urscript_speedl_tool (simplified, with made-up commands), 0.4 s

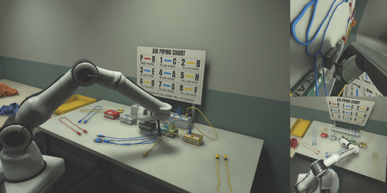R 50 531 1228, 34 47 81, -93 6 36, 0, tips 27 51 154, 26 79 157, 9 64 89, -15 61 79, -31 60 72. Base. Camera 596, 0 30 95, 100 -1 0

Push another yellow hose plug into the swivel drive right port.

speedl(in_tool([0.001, 0.000, 0.001, 0.00, 0.00, 0.00]), a=5)
rq_move(255)
set_thumb([-0.001, 0.013, -0.005])
set_index([0.002, -0.012, -0.006])
set_middle([0.000, 0.000, 0.000])
set_ring([0.000, 0.000, 0.000])
set_little([0.000, 0.000, 0.000])
set_base([0.000, 0.000, 0.000])
